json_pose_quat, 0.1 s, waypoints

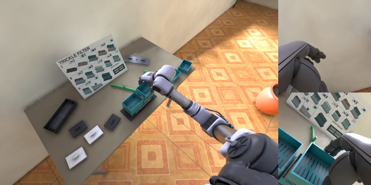R 497 -412 921, 0 0 -100, 100 1 0, 74, tips 14 0 124, 24 90 126, 5 90 125, -12 43 55, -28 40 51. L 502 409 1071, 29 21 -93, -91 -25 -34, 96, tips 15 12 123, 26 -105 124, 5 -106 125, -16 -106 122, -40 -102 103. Base. Head -46 57. Camera 209 -50 1577, 38 -39 -84, -72 -70 0
{"right": {"position": [0.497, -0.412, 0.921], "rotation": [0.001, -0.703, -0.711, -0.002], "gripper": 0.074, "thumb": [0.014, 0.000, 0.124], "index": [0.024, 0.090, 0.126], "middle": [0.005, 0.090, 0.125], "ring": [-0.012, 0.043, 0.055], "little": [-0.028, 0.040, 0.051]}, "left": {"position": [0.502, 0.409, 1.071], "rotation": [0.175, -0.790, 0.586, -0.053], "gripper": 0.096, "thumb": [0.015, 0.012, 0.123], "index": [0.026, -0.105, 0.124], "middle": [0.005, -0.106, 0.125], "ring": [-0.016, -0.106, 0.122], "little": [-0.040, -0.102, 0.103]}, "base": [0.000, 0.000, 0.000], "head": [-0.801, 1.000]}

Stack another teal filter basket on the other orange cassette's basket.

{"right": {"position": [0.498, -0.406, 0.910], "rotation": [0.003, -0.704, -0.710, -0.001], "gripper": 0.060, "thumb": [0.016, 0.027, 0.123], "index": [0.023, 0.076, 0.125], "middle": [0.005, 0.076, 0.123], "ring": [-0.012, 0.042, 0.056], "little": [-0.027, 0.040, 0.051]}, "left": {"position": [0.502, 0.409, 1.070], "rotation": [0.169, -0.787, 0.591, -0.052]}, "head": [-0.794, 1.002]}
